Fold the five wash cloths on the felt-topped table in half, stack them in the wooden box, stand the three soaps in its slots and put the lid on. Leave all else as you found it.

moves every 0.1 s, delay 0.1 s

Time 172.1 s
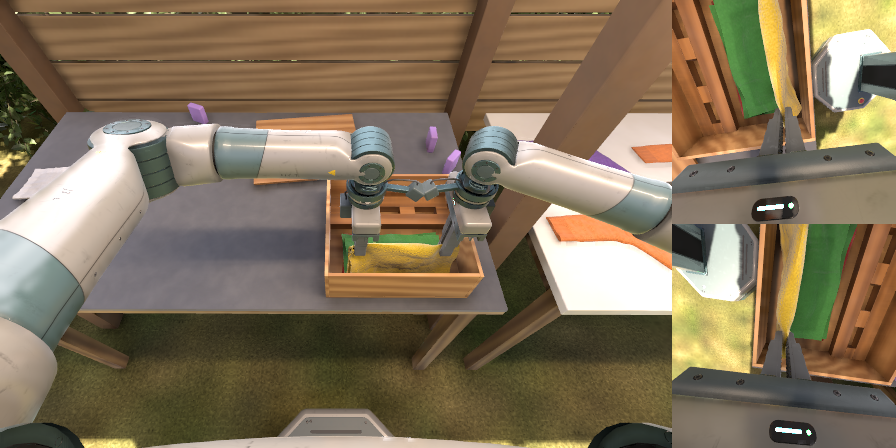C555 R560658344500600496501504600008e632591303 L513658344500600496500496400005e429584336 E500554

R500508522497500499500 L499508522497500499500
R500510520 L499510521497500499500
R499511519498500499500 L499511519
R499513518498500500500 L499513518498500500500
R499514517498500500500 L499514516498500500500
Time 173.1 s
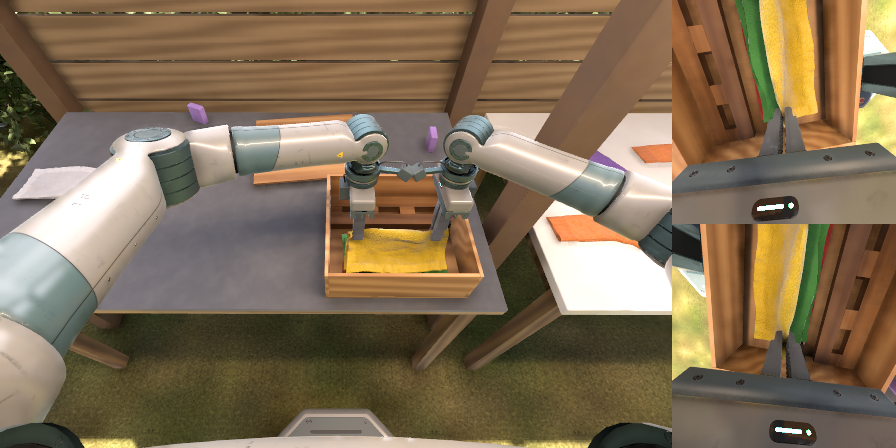C555 R560668359500599488500512599008e622594310 L513668360500599489500489401005e435587335 E500554

R499514508 L499515509499500500500
R500514507499500499500 L499514508
R500513507499500499500 L499513507499500500500
R499512507499500500500 L499512507
R499511507499500500500 L499511507499500500500
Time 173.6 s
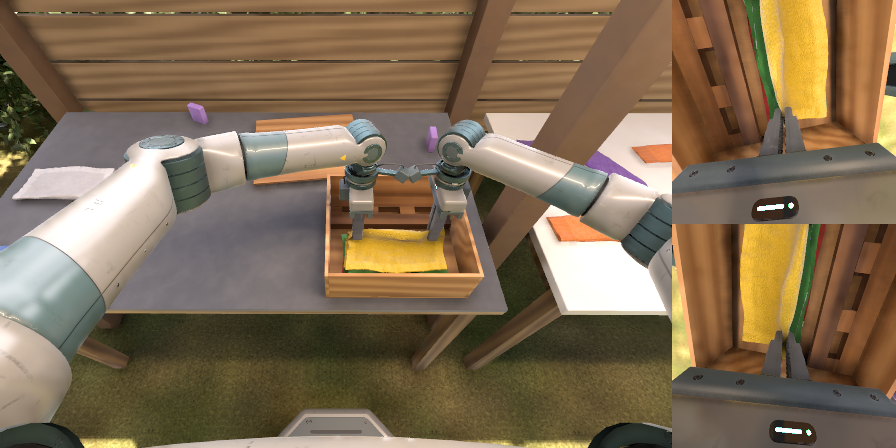C555 R560674363500599487501513599008e619596311 L513674364500599487499487401005e439590334 E500554

R500510506 L499510506
R500509505499500500500 L499509505499500500500
R499506503 L499506503
hold
R499500500
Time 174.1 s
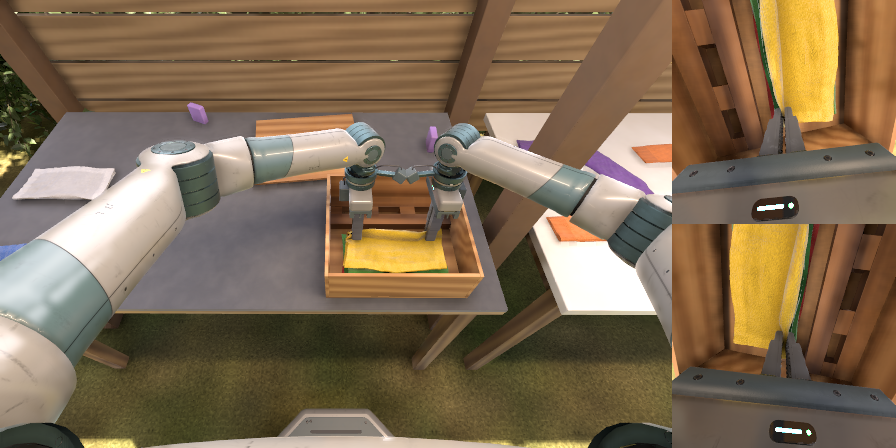C555 R560679366500599485501515599008e616598313 L513678366500599485499485401005e442591333 E500554

hold
hold
R500498502502500499512 L499499502502500500513
R500498505503500500526 L499498505503500500529
R499497507504500500500 L499497507504500500500
R499497508504500500500 L499496508504500500500
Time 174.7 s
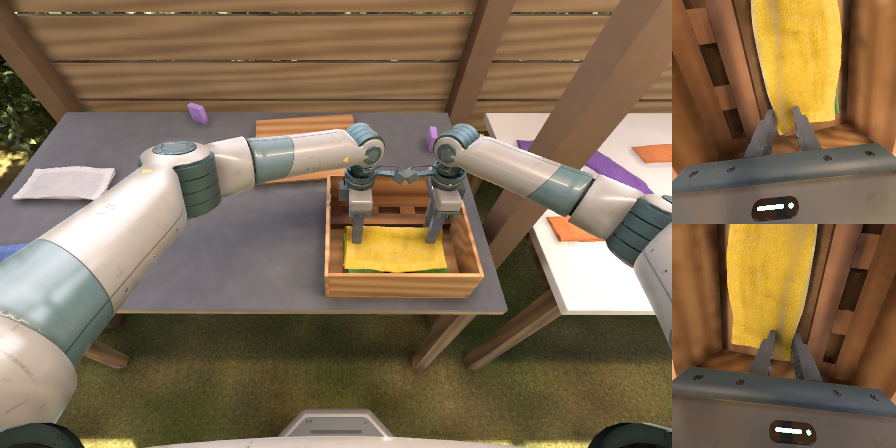C555 R560679367500599486501514599034e615598313 L513679367500599486499486401034e442591333 E500554

R499495506 L499495506
R499493503 L499494503
R499489500 L499489500
R499484499 L499484499
R499478499e503488505 L499478499
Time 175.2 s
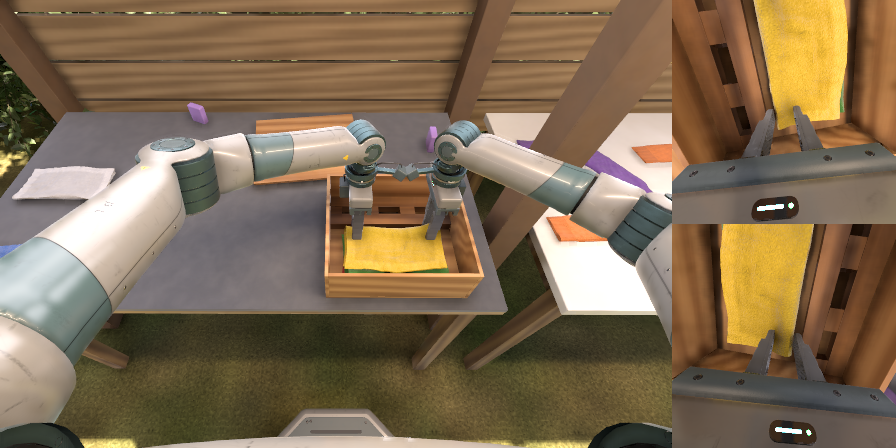C555 R560677369500599490501510599034e616597313 L513677369500599490499490401034e442590334 E500554

R499473499 L500474499
R499469499502500500500 L499470498502500499500
R499467498503500500500 L499466498503500500500
R499466496504500500500 L499465495504500500500
R499465493505500500500 L499465493505500500500
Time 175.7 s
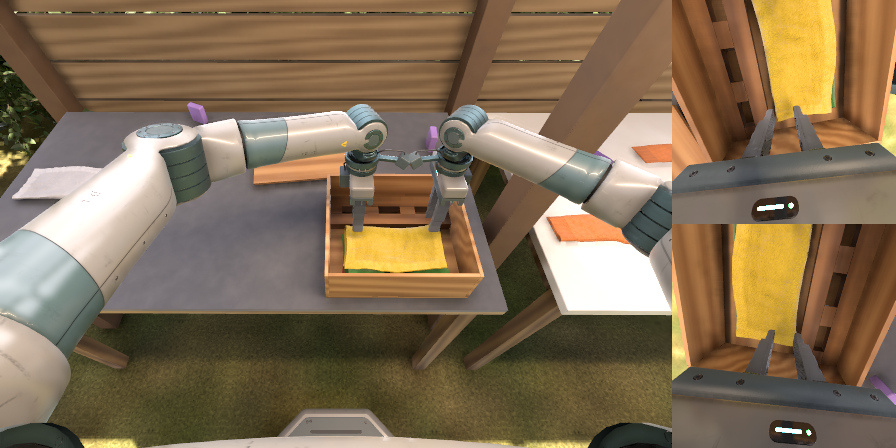C555 R560667369500600491501509600034e619592313 L513667369500600491499491400034e439585336 E500554

R499467490505500500500 L499467491505500500500
R500469489505500500500 L499470489505500500500
R499473489504500500500 L499473489504500500500
R499478490503500500500 L499478489503500500500
R499485492 L499485492502500500500
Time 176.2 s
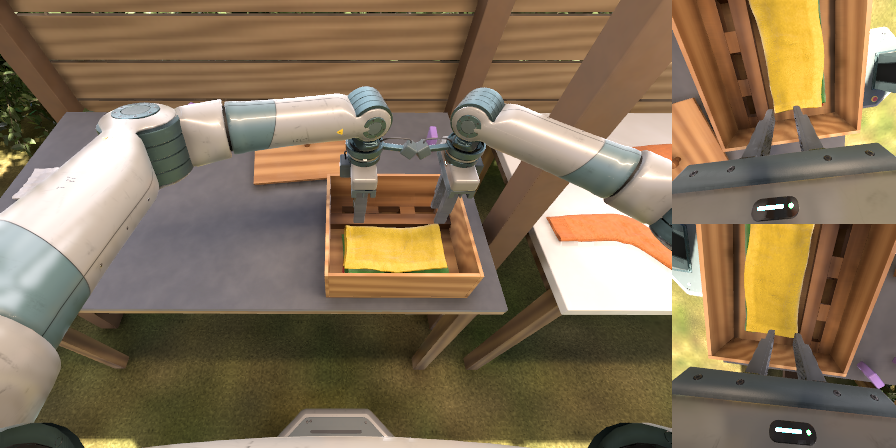C555 R560655366500600498501502600034e624588312 L513655367500600498499498400034e434578338 E500554

hold
hold
hold
hold
hold
hold
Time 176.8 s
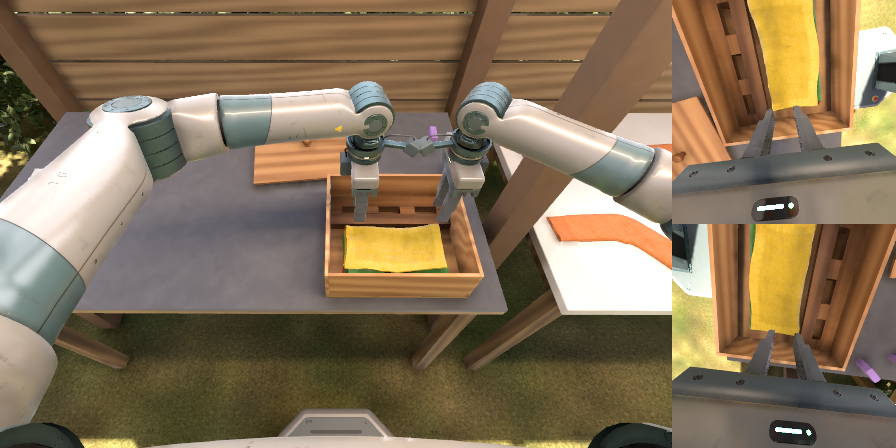C555 R560651364500600500501500600034e626586311 L513651365500600500499500400034e433576338 E500554

R498499498
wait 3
B500501500
B502508503
B505521507
B509537512
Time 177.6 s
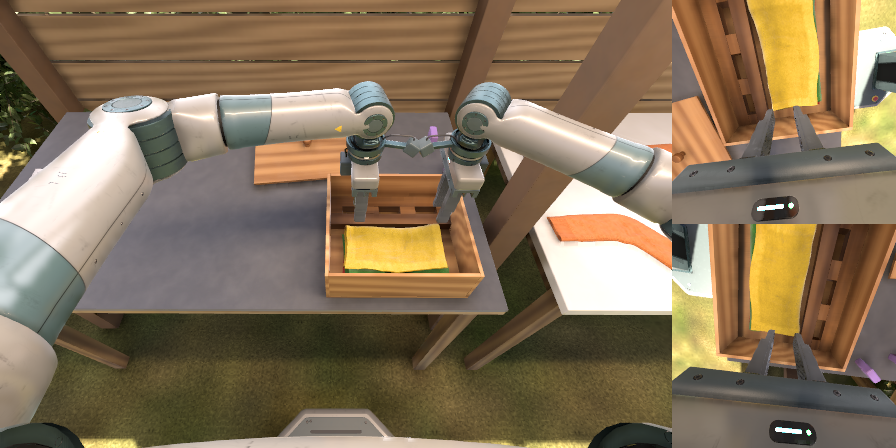C555 R559651364499600500501500600034e625586311 L513651365500600500499500400034e432576338 E500554

R493498501 B512549515
B514557518
B514558519
B513554517
R504499497501500500500 B510544514
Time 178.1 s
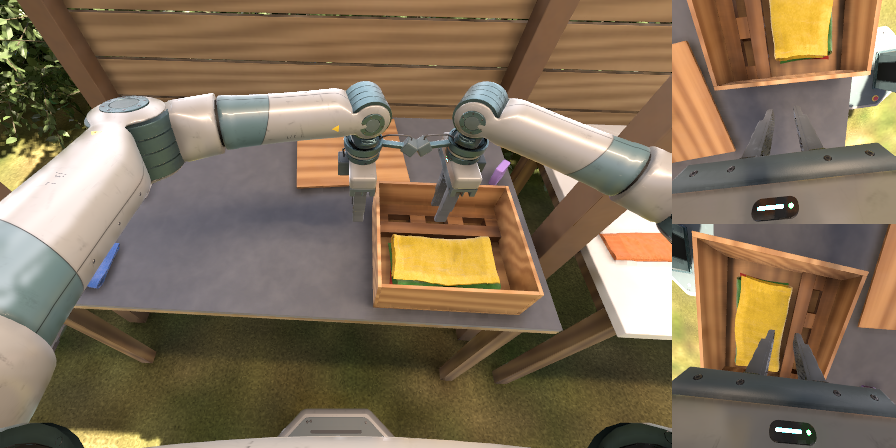C555 R559651364500600500501500600034e626586311 L513651365500600500500500400034e433576337 E500554

B507531510
B504516506
B504506505
B509505511
B518511520
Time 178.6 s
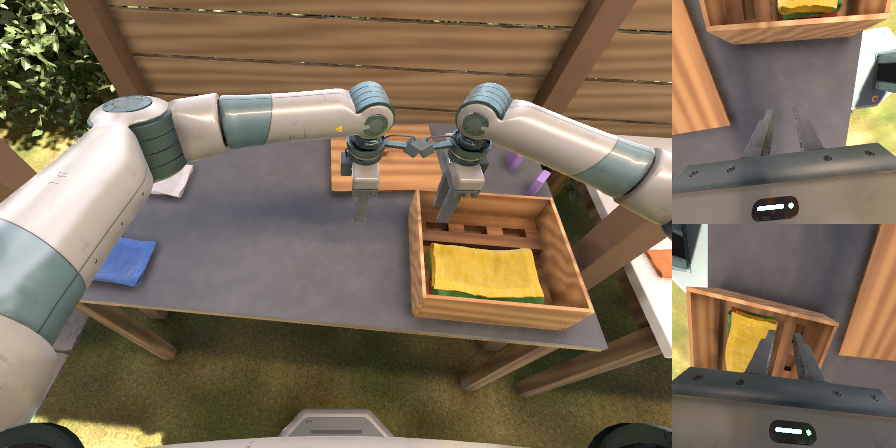C555 R560651364500600500501500600034e628586311 L514651365500600500499500400034e434576338 E500554

B528519529
B536526537
B541531544
B545534549
B548536552
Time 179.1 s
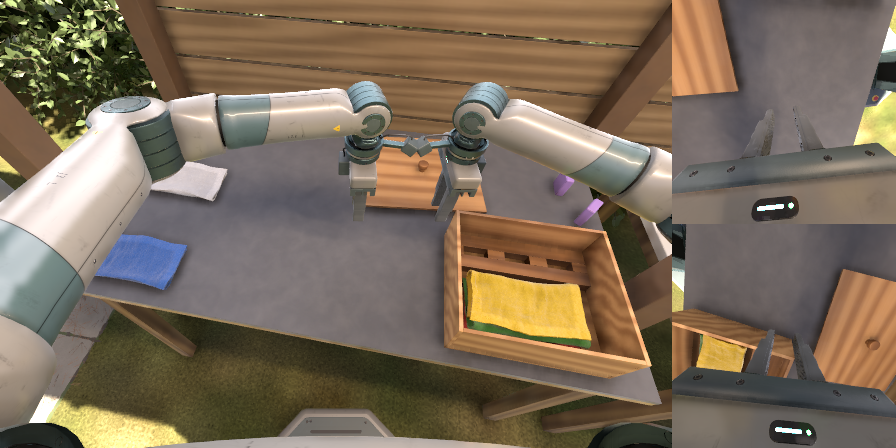C555 R559651365500600500501500600034e625587312 L512651365500600500500500400034e432577338 E500554

B550536554
B549536554
B547534552
B543532548
B539528543
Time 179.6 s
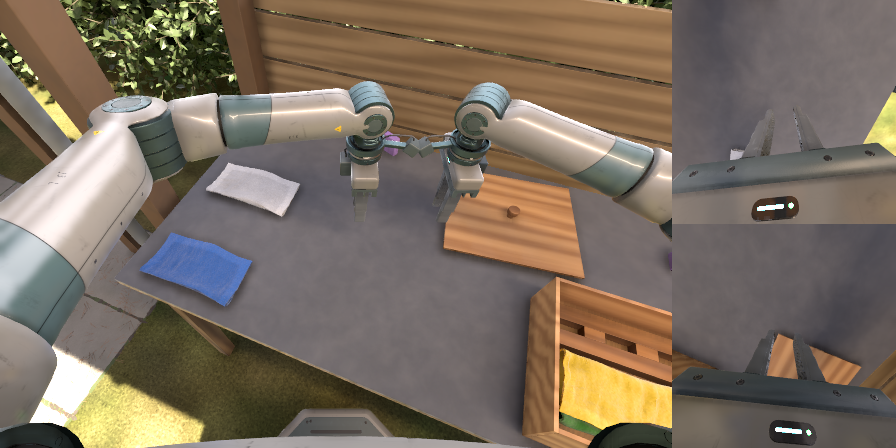C555 R559651364500600500501500600034e626586310 L513651365500600500499500400034e432576337 E500554

B532524536
B525518527
B516511517
B507504508
hold
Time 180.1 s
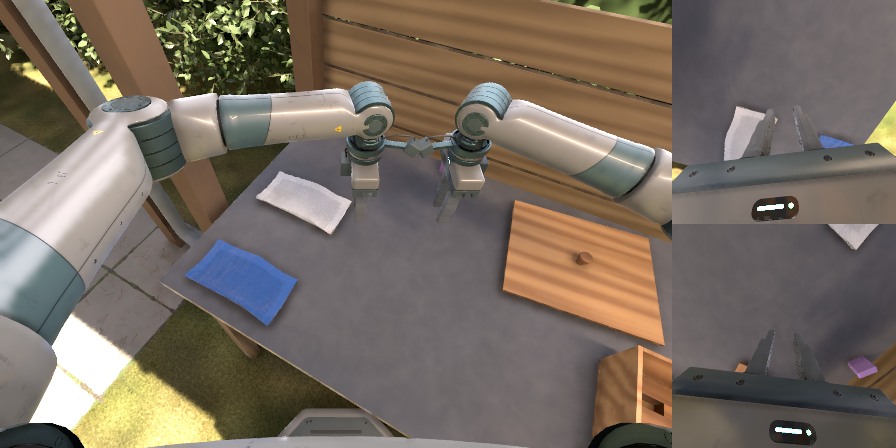C555 R560651363500600500501500600034e627586310 L514651364500600500499500400034e434576337 E500554

hold
hold
hold
hold
hold
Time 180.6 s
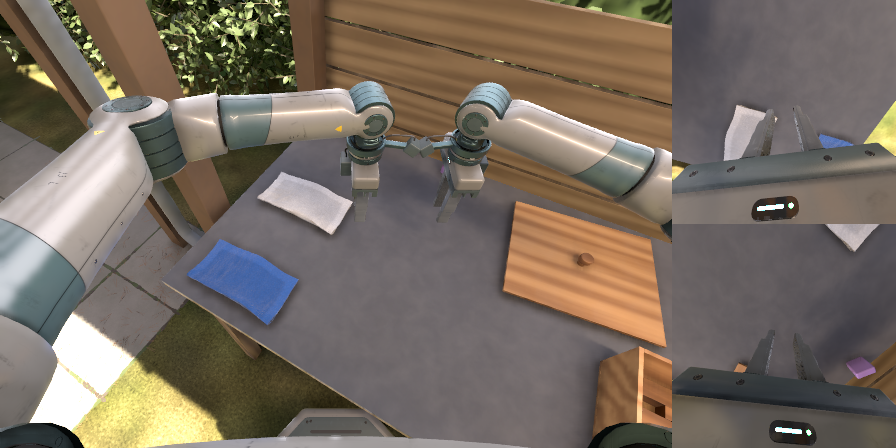C555 R560651365500600500501500600034e625586311 L513651365500600500499500400034e432576339 E500554

hold
hold
R490502500501502500500 L491502503501502500500
R480506503501504500500 L481507510501504500500
R468511506501506499500 L470512517501506499500
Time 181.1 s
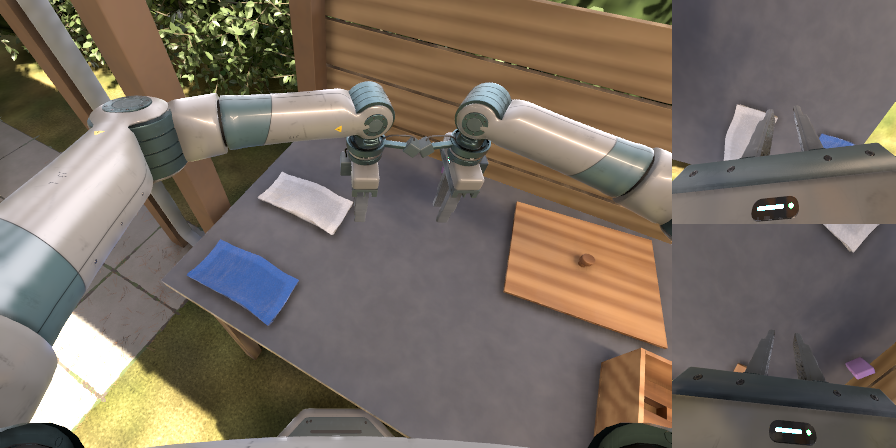C555 R559651365500600501501499600034e625587311 L513651365500600500499500400034e432576338 E500554

R461514508502508499500 L464514521502508499500
R455516509502510499500 L459516523502510499500
R452518509503511499500 L456517525503511499500
R448519510503512499500 L453519528503512499500
R445520511503512499500 L450520530503512499500
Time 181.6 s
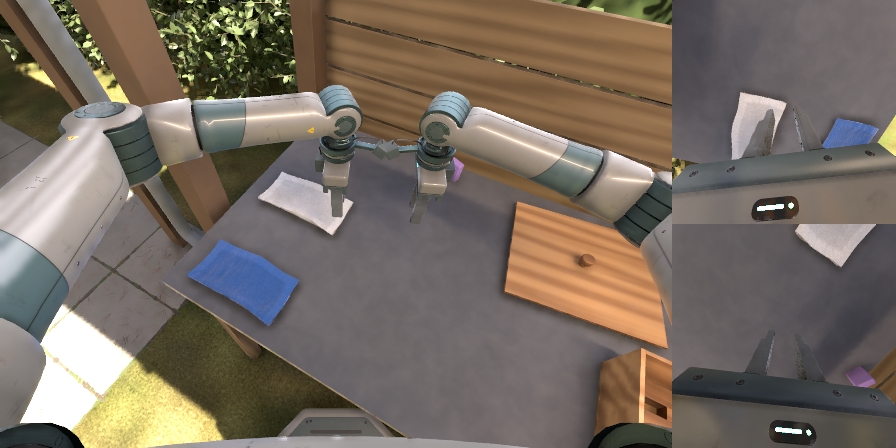C555 R545657368501600502512498599034e614592317 L500657373501600502488502401034e422578336 E500554

R442521512503512500500 L447522531503512499500
R440522512503513500500 L445522532503513499500
R440522512504513499500 L445523532503513499500
R441522511504513499500 L446522532504513499500
R444521511504512499500 L449521530504512499500
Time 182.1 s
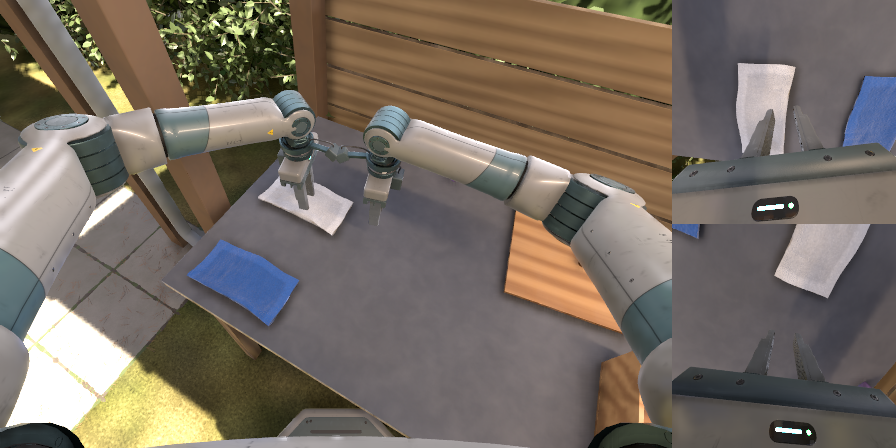C555 R523666373503600506529494596034e593599324 L480666386503600506471506404034e410580333 E500554

R447520510503512500500 L451520529503511500500
R451518510503511500500 L455518526503511500500
R456516509503510500500e449504505 L460516524503510500500
R462514508503508500500 L465514521503509500500
R468511506502507500500 L470511518502507500500
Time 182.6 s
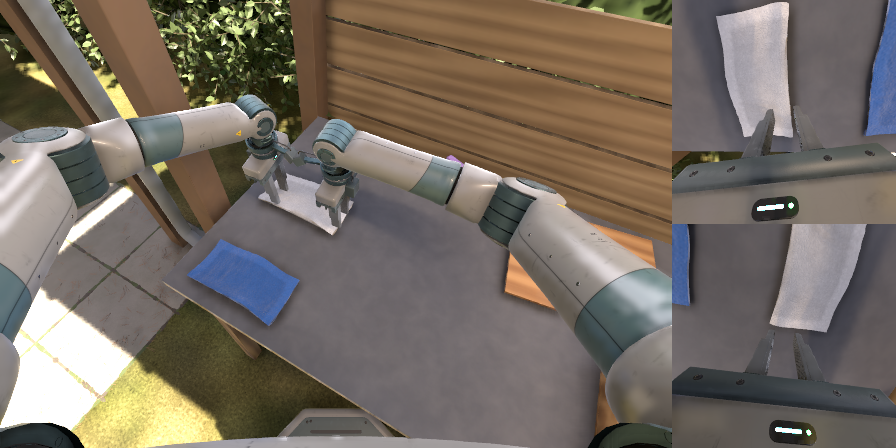C555 R502674377505600509544490589034e571604327 L461674397505599509456510411034e404583329 E500554

R479507503502505500500 L480507511
R489503501 L490503505501502500500
L497500501501501500500
hold
R501499499
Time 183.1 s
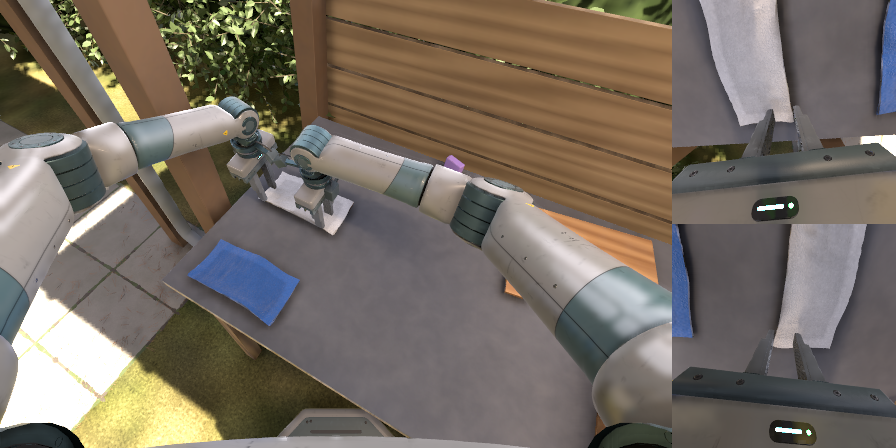C555 R493678379506599510550488586034e562604327 L453678402506599510451512414034e403584328 E500554

L501499499
R501502499 L501502499
R501507499 L502507500
R501513499 L503512500
R501518500 L503517501
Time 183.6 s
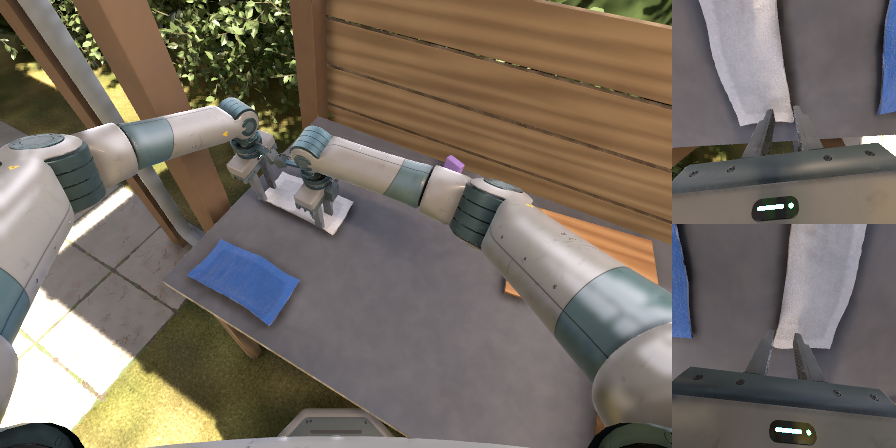C555 R493678379506599510550488586034e561605327 L453679403506599510451512414034e403585328 E500554

R501520500 L502519501
R501519499 L501519500
R500515499500499500500 L501515499
hold
hold
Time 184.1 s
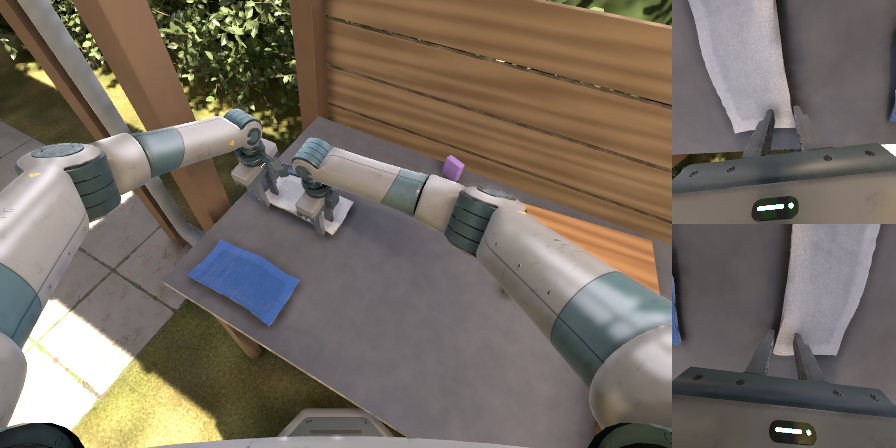C555 R493686379506599510550488586034e559608325 L453686403506599510451512414034e407589328 E500554

hold
R501499498
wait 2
R501499499
hold
L502499498
R502499500
hold
